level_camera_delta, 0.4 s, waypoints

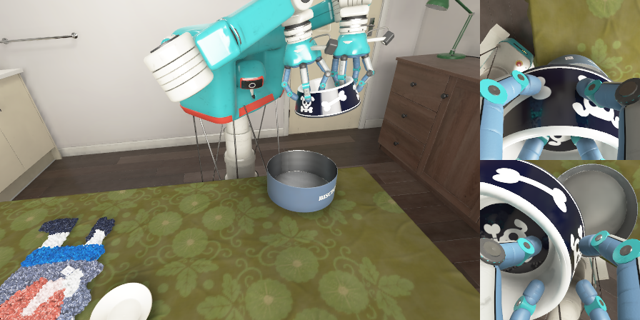R 157 193 625, 22 97 0, -95 22 20, 47, tips 0 -30 123, 30 0 123, 0 30 123, -30 0 123. L 267 195 656, 4 100 -6, 73 -7 -68, 26, tips 0 28 122, 30 0 123, 0 -11 123, -11 0 122. Camera 1235, -3 52 85, 100 7 0

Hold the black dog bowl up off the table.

R488457499500500501501t500500500i500500500m500500500r500500501 L500499500500500501485t500474487i461500477m500531473r532500473
